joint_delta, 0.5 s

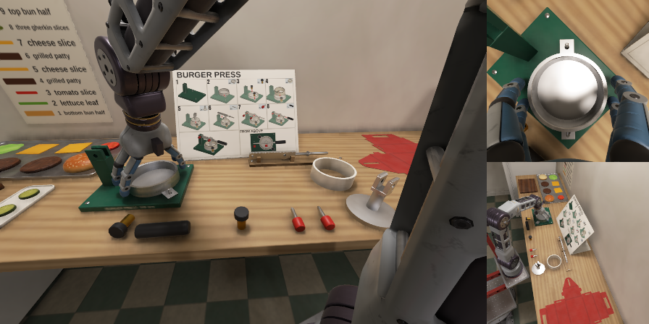R joints -30 1 113 -1 46 93, 748 248 47, 30 16 -94, 48 -88 0, 126, tips 19 -73 147, 18 73 147, -18 73 147, -18 -73 147. Torso joints 176. Base. Head -21 31. Camera 332 158 291, 80 -31 -51, -36 -93 0

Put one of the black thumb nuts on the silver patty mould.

R522462494537578391500t500500500i500500500m500499500r500500500 B500500500
